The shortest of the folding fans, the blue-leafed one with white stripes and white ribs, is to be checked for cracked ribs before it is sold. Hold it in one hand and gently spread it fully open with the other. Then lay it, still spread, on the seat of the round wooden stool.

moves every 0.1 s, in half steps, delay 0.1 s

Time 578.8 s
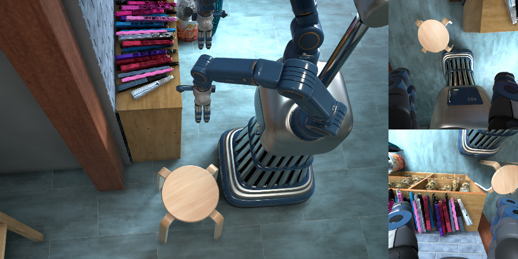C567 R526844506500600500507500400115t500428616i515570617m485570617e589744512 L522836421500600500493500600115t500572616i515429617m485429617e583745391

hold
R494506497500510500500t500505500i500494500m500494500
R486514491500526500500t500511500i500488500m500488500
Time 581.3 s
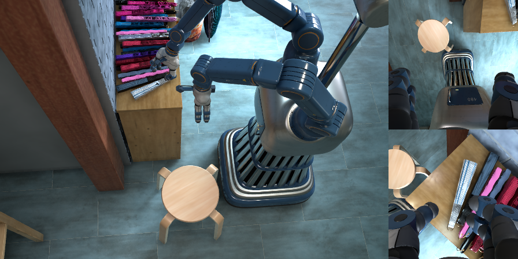C567 R483887481464589472434496575042t500467616i515531617m485531617e551777505 L522836421500600500493500600115t500572616i515429617m485429617e583745391

R486514491488526505500
R495506494494512503500
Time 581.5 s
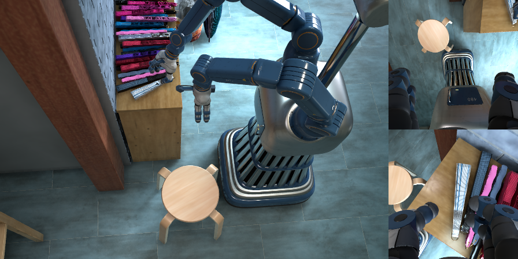C567 R481889480458586473445499584042t500467616i515531617m485531617e550780508 L522836421500600500493500600115t500572616i515429617m485429617e583745391

hold
hold
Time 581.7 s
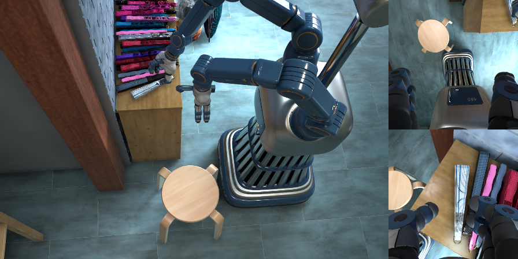C567 R481890480456586473448500585042t500467616i515531617m485531617e550782509 L522836421500600500493500600115t500572616i515429617m485429617e583745391

hold
R501498501
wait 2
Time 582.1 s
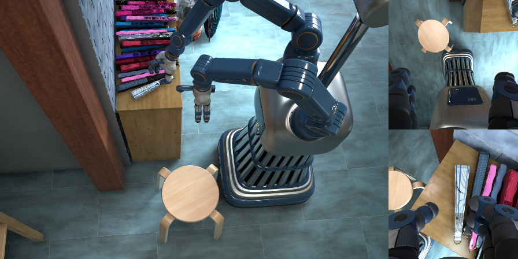C567 R481890480456586473448500585042t500467616i515531617m485531617e550782509 L522836421500600500493500600115t500572616i515429617m485429617e583745391

hold
R500514494508500488500
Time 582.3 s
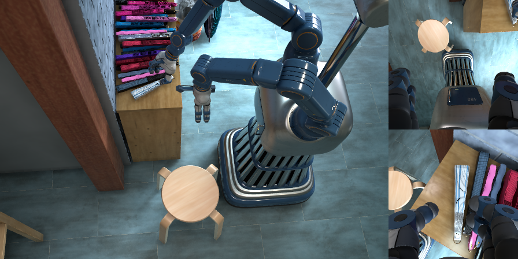C567 R481889480456586473448500585042t500467616i515531617m485531617e550782509 L522836421500600500493500600115t500572616i515429617m485429617e583745391

R498532491515500475500
R492540486521502467500
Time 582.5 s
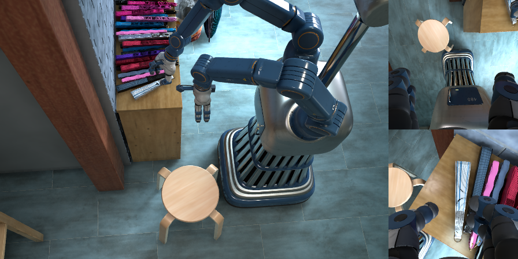C567 R481892479462589476447501585042t500467616i515531617m485531617e548782505 L522836422500600500493500600115t500572616i515429617m485429617e583745391

R492544486524502461500
R492546486527502459500
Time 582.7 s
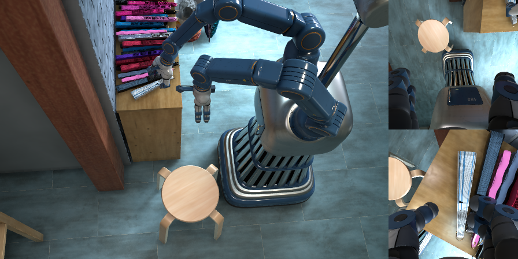C567 R480896478470594481448501585042t500467616i515531617m485531617e544784490 L522836421500600500493500600115t500572616i515429617m485429617e583745391

R492548486527502462500
R495544488521502473500
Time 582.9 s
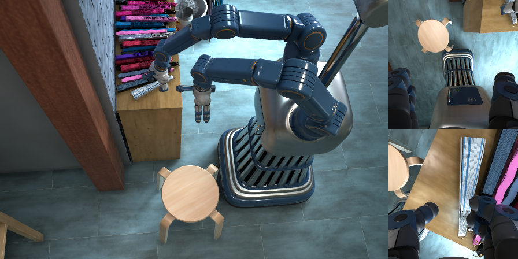C567 R479902476489599492449501586042t500467616i515531617m485531617e542793476 L522836421500600500493500600115t500572616i515429617m485429617e583745391

R499540493512502484500
R501530499
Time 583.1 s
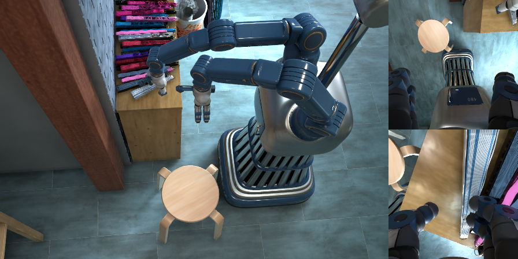C567 R478906475498600499450500586042t500467616i515531617m485531617e540803470 L522836421500600500493500600115t500572616i515429617m485429617e583745391

R503520500
R510510499
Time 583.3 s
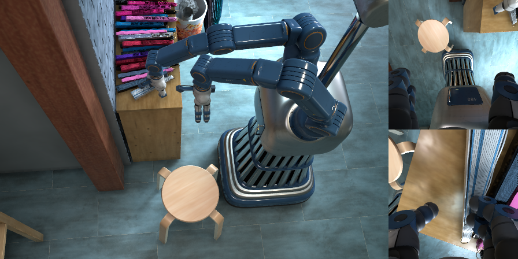C567 R478909475500600500450500587042t500467616i515531617m485531617e540808469 L522836421500600500493500600115t500572616i515429617m485429617e583745391

R526508495i500501501
R541508492 L500500500
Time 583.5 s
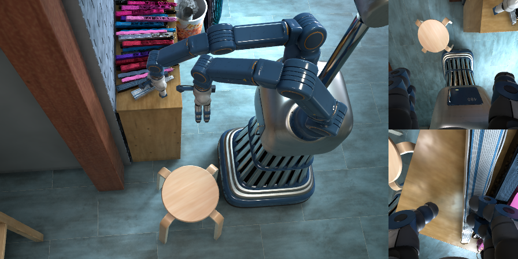C567 R479909475499600500450499587042t500467616i516531616m485531617e540808469 L522836421500600500493500600115t500572616i515429617m485429617e583745391

R556508490m499500501
R561508490
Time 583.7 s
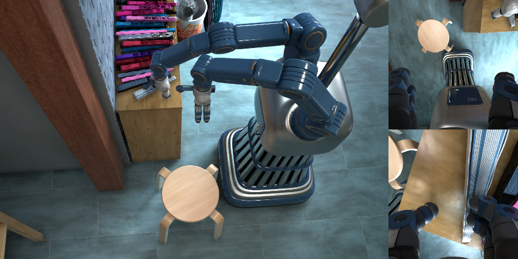C567 R483909474499600501450499587042t500467616i516531617m486531617e541804467 L522836421500600500493500600115t500572616i515429617m485429617e583745391

R561508490i498501502
R561508490
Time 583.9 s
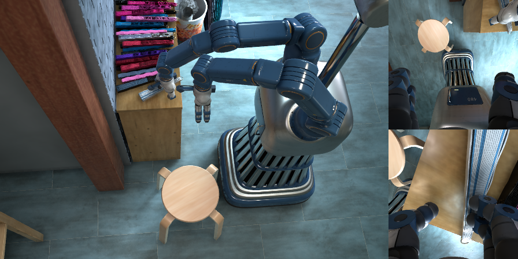C567 R489909473498600501450499587042t500467616i516531617m486531617e542799466 L522836421500600500493500600115t500572616i515429617m485429617e583745391

R560508488
R553508490
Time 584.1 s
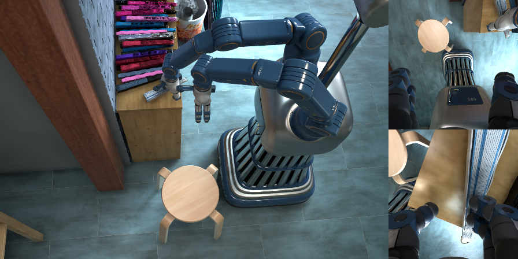C567 R494909472498600501450498587042t500467616i516531617m485531617e543795465 L522836421500600500493500600115t500572616i515429617m485429617e583745391

R543508493m499500501
R527508497i498501501
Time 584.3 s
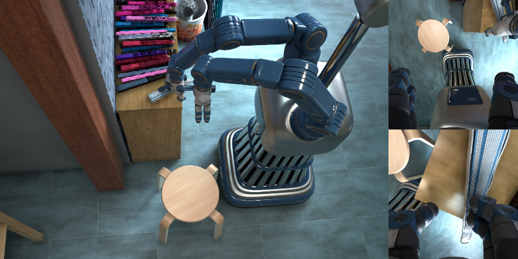C567 R500909471498600501450498587042t500467616i516531617m485531617e544792464 L522836421500600500493500600115t500572616i515429617m485429617e583745391

hold
Rm498501500
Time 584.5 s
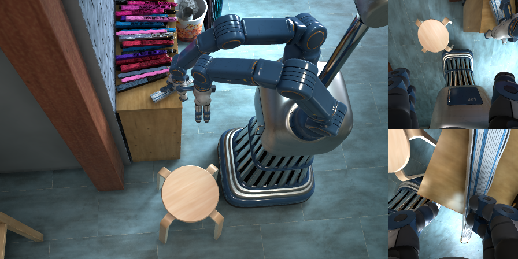C567 R502909471498600501450498587042t500467616i516531618m485531618e544790464 L522836421500600500493500600115t500572616i515429617m485429617e583745391

Ri497502501
Rt500498500i497504501m498503500
R507500499t500497500i497505501m499505500
R507490502i497506500m499505500
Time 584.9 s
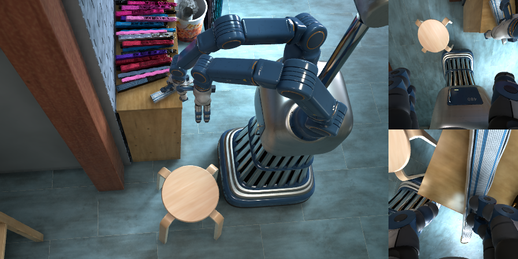C567 R502909471498600501450498586042t500467616i516532618m485532618e544790464 L522836421500600500493500600115t500572616i515429617m485429617e583745391

R514480515m500503500
R524476532i500502500m501500500
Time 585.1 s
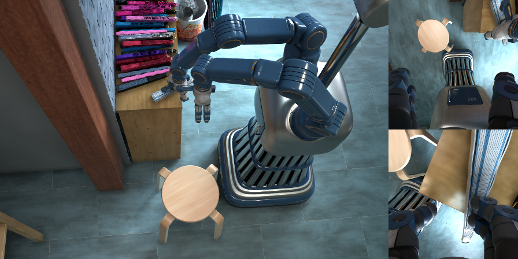C567 R502909471499600500450499587047t500465616i514535618m484535618e545789464 L522836421500600500493500600115t500572616i515429617m485429617e583745391

R535484550i502499500
R540496558
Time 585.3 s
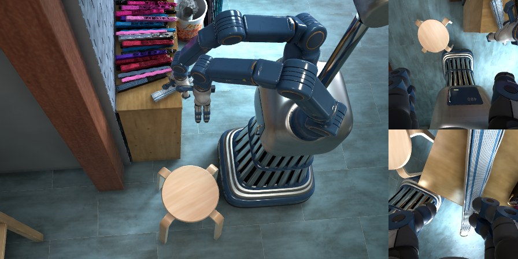C567 R505906474500600500450500587049t500464616i513537618m484536618e545786467 L522836421500600500493500600115t500572616i515429617m485429617e583745391

R536502554
R528502542
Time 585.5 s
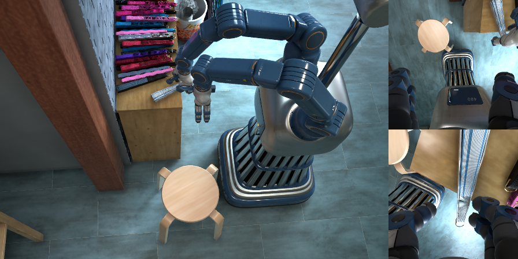C567 R509905480500600500450500587049t500464616i514536618m485535618e545783472 L522836421500600500493500600115t500572616i515429617m485429617e583745391

R515500522
R505500506
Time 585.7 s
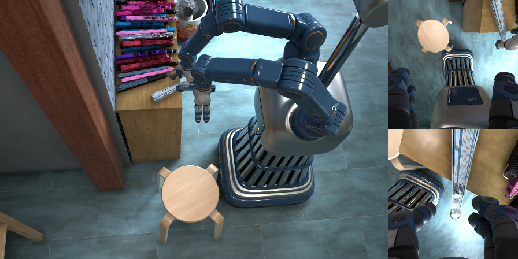C567 R512906484500600500450500587048t500464616i515535618m485535618e545782476 L522836421500600500493500600115t500572616i515429617m485429617e583745391

hold
hold
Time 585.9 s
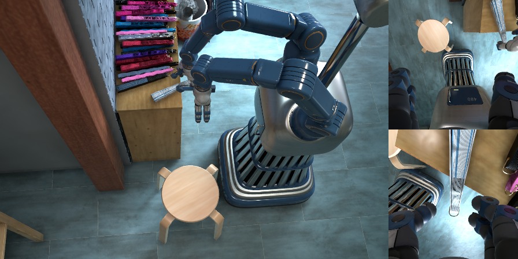C567 R513906486500600500450500587048t500464616i515535618m485535618e545782477 L522836421500600500493500600115t500572616i515429617m485429617e583745391

hold
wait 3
R501510501t500505500i500494500m500494500
